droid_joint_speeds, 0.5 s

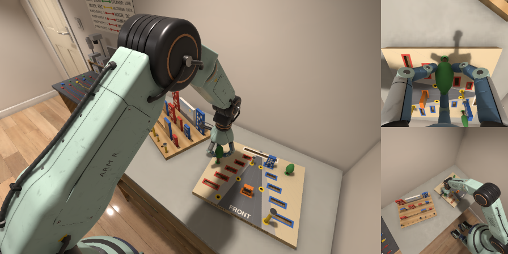R joints 1 43 90 1 42 20, 542 -11 99, -1 1 -100, 93 -38 -2, 32, tips 0 -24 146, 21 12 146, -21 12 145. Torso joints 302. Base. Camera 99 -220 683, 57 47 -67, 62 -79 -3

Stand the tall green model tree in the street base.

[0.00, 0.04, -0.01, 0.00, -0.03, 0.00, 0.88, 0.000, 0.000, 0.000, 0.000, 0.000, 0.000, 0.000, 0.000, 0.000, 0.000, 0.000, 0.000, 0.000]
